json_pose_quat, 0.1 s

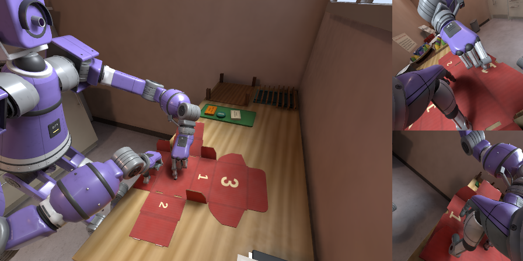R 422 -20 829, 1 10 -99, 6 99 10, 30, tips 15 15 107, 16 77 107, 6 43 74, -10 40 66. L 522 27 832, 1 -1 -100, 7 100 -1, 74, tips 15 15 121, 15 -105 124, 6 -44 74, -10 -40 66. Base. Camera 691 -450 1372, -16 79 -59, 98 19 -2
{"right": {"position": [0.422, -0.020, 0.829], "rotation": [0.004, 0.029, 0.998, 0.052], "gripper": 0.030, "thumb": [0.015, 0.015, 0.107], "index": [0.016, 0.077, 0.107], "middle": [0.006, 0.043, 0.074], "ring": [-0.010, 0.040, 0.066]}, "left": {"position": [0.522, 0.027, 0.832], "rotation": [0.003, 0.035, 0.999, -0.006], "gripper": 0.074, "thumb": [0.015, 0.015, 0.121], "index": [0.015, -0.105, 0.124], "middle": [0.006, -0.044, 0.074], "ring": [-0.010, -0.040, 0.066]}, "base": [0.000, 0.000, 0.000]}

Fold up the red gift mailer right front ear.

{"right": {"position": [0.424, -0.020, 0.832], "rotation": [0.002, 0.029, 0.998, 0.053], "thumb": [0.016, 0.016, 0.107], "middle": [0.006, 0.044, 0.074]}, "left": {"position": [0.522, 0.030, 0.815], "rotation": [0.000, 0.032, 0.999, 0.000], "gripper": 0.059, "thumb": [0.014, 0.007, 0.123], "index": [0.016, -0.091, 0.127]}}
